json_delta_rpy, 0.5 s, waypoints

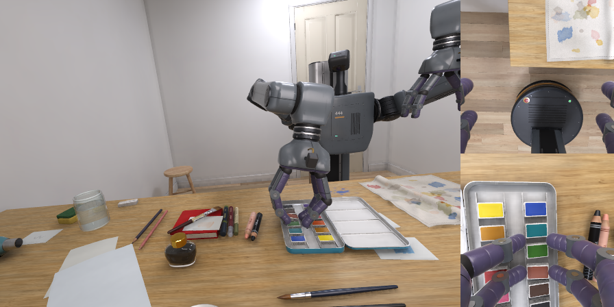R 785 -429 28, 16 -22 -96, -8 -97 21, 23, tips 22 -22 175, 22 20 175, -22 23 176, -22 -23 176. L 527 92 207, 0 0 -100, 0 -100 0, 151, tips 22 88 176, 22 -88 176, -22 -88 176, -22 88 176. Camera 1244 -528 298, -97 -7 -22, -5 99 -11

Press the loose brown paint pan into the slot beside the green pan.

{"right": {"position": {"x": 0.3, "y": -1.7, "z": 3.8}, "rotation": {"roll": 5.0, "pitch": -0.3, "yaw": 0.0}, "grip": 0.21, "thumb": {"thumb_x": 0.0, "thumb_y": -2.6, "thumb_z": 0.5}, "index": {"index_x": 0.0, "index_y": 4.8, "index_z": 0.7}, "middle": {"middle_x": 0.0, "middle_y": 2.3, "middle_z": 0.2}, "ring": {"ring_x": 0.0, "ring_y": -2.4, "ring_z": -0.1}}, "left": {"position": {"x": 0.2, "y": -0.1, "z": 0.9}}}
